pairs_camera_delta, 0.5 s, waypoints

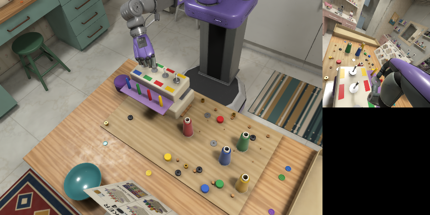R -29 -168 1053, 25 61 75, 18 74 -65, 4, tips 18 30 104, 18 65 105, 7 33 70, -8 29 65, -17 31 57. Base. Camera 1037, -11 -57 -81

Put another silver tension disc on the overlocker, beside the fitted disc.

position x=+40 y=-2 z=+22 rotation rx=+0.0 ry=+1.8 rz=+0.4 grip=-4 thumb thumb_x=+1 thumb_y=+4 thumb_z=-2 index index_x=+1 index_y=-5 index_z=-2 middle middle_x=+0 middle_y=+0 middle_z=+1 ring ring_x=+0 ring_y=+0 ring_z=-2 little little_x=+0 little_y=+0 little_z=+2 | base forward=+0 left=+0 turn_left=+0.0
